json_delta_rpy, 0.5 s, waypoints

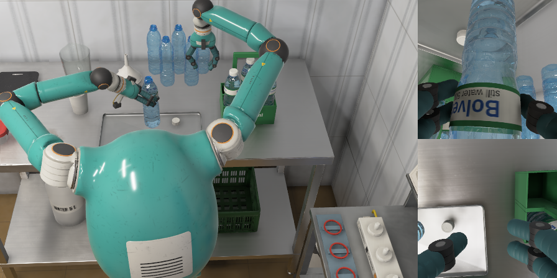R 490 -266 227, 1 -2 -100, -16 -99 2, 37, tips 0 -27 145, 12 27 146, -12 26 146. L 446 -59 150, 30 -68 -67, 91 42 -2, 50, tips 0 34 145, 12 -33 147, -12 -33 146. Base. Camera -1000 69 1384, 68 -17 -71, -21 -98 3

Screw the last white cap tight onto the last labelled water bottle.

{"right": {"position": {"x": -42.7, "y": 89.8, "z": -78.9}, "rotation": {"roll": 1.1, "pitch": 0.2, "yaw": 1.4}, "thumb": {"thumb_x": 0.0, "thumb_y": 0.6, "thumb_z": 0.3}, "index": {"index_x": 0.0, "index_y": -0.2, "index_z": 0.8}, "middle": {"middle_x": 0.0, "middle_y": -0.3, "middle_z": 0.1}}, "left": {"position": {"x": -0.1, "y": 0.8, "z": -1.1}, "rotation": {"roll": 0.2, "pitch": 0.0, "yaw": 0.0}, "grip": 0.28, "thumb": {"thumb_x": 0.0, "thumb_y": -21.3, "thumb_z": -5.1}, "index": {"index_x": 0.0, "index_y": 17.8, "index_z": -3.6}, "middle": {"middle_x": 0.0, "middle_y": 16.8, "middle_z": -3.4}}, "base": {"forward": 0.1, "left": 0.0, "turn_left": 0.0}}
